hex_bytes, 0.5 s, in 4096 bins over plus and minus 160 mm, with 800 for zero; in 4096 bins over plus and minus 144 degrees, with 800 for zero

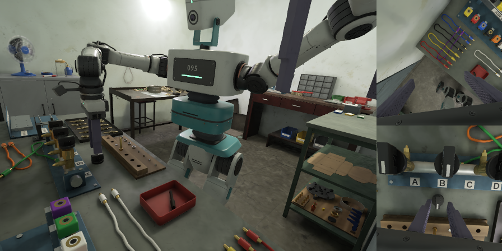R -289 299 594, 0 100 0, -59 0 81, 40. L 207 20 278, 0 100 0, -100 0 0, 128. Base. Camera 1195, 2 32 95, 100 -8 0

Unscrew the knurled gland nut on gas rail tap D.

8FFA9F4E9804804B09AF8800800800800800800000800800800
